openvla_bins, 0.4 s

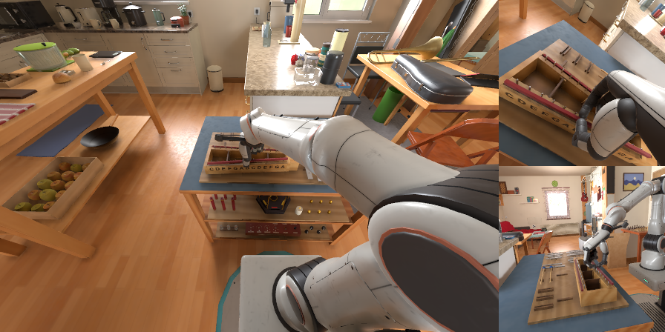R -18 -19 738, -6 72 69, -2 -69 72, 0, tips 24 55 155, 26 78 157, 9 63 90, -14 60 80, -31 59 73. Base. Head 0 48. Camera 1349, 0 -67 -74

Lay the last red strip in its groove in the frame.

128 131 131 128 129 129 0 128 128 128 128 128 128 128 128 128 128 128 128 128 128 128 128 128 128 128 128
